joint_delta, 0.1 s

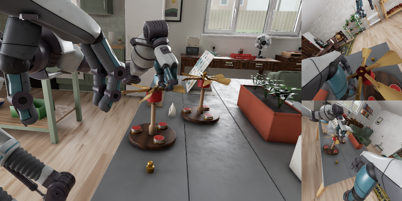R joints 140 91 -72 130 113 -77 -1, 498 -341 303, 0 0 -100, 71 71 0, 80, tips 21 8 153, 34 108 155, 9 108 155. L joints 92 49 -35 128 80 -82 3, 624 115 197, 12 -6 -99, -48 87 -11, 6, tips 25 -39 132, 28 -76 135, 9 -56 79. Torso joints 286. Base. Camera 645 -587 406, -11 93 -34, 99 13 3

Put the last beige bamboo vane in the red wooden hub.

R500499500500499500500501t500500500i500500500m500500500 L503513496537432484610499t500499500i500500499m500501501 B500500500
